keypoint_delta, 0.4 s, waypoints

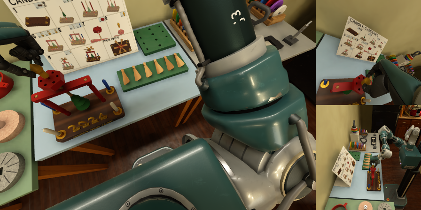R -305 239 210, 1 100 0, 10 0 100, 8, tips 15 30 124, 15 64 125, 6 44 70, -10 41 62, -21 40 56. Base. Camera 1326, 0 91 42, 100 0 0

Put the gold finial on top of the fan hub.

R501509500501499509499499492t500504499i500496499m500500500r500500500l500499500 B500500500
